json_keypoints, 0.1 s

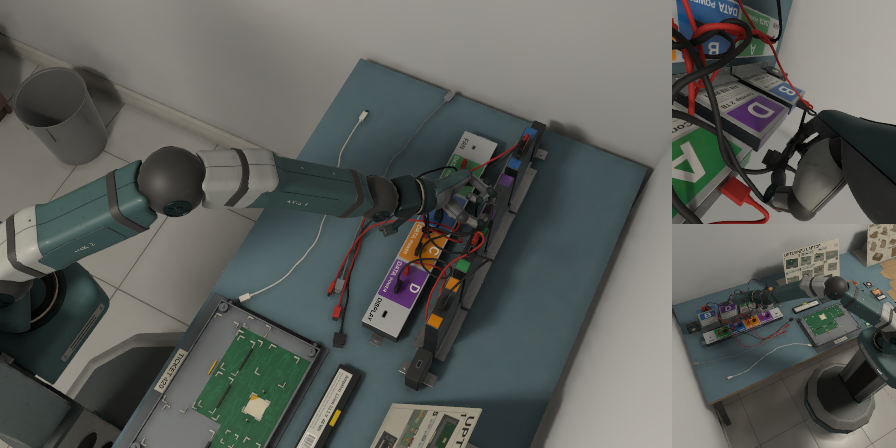R 601 -618 186, 5 -92 -40, 99 9 -9, 9, tips 18 30 107, 18 63 108, 6 45 63. Base. Camera -45 -765 1431, 35 28 -89, 50 -87 -7
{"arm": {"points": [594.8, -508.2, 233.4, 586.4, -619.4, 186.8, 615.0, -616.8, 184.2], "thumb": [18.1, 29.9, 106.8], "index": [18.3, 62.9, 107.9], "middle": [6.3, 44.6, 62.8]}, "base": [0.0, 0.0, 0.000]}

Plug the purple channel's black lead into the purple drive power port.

{"arm": {"points": [609.5, -507.4, 231.7, 607.4, -619.0, 186.6, 627.2, -616.9, 184.7], "thumb": [18.2, 35.7, 104.4], "index": [19.2, 57.3, 105.8], "middle": [6.3, 44.6, 62.7]}, "base": [-0.2, 0.0, 0.000]}
